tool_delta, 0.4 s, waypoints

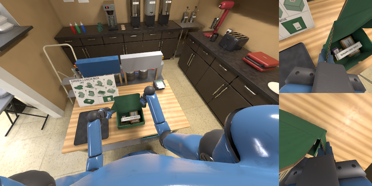R 40 719 427, -13 98 12, 69 0 72, 7. L -236 742 366, 26 79 55, 90 1 -43, 6. Base. Camera 896, 0 79 61, 100 0 0

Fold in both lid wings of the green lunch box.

R502486500494500534498 L502517502522501473498 B500500500
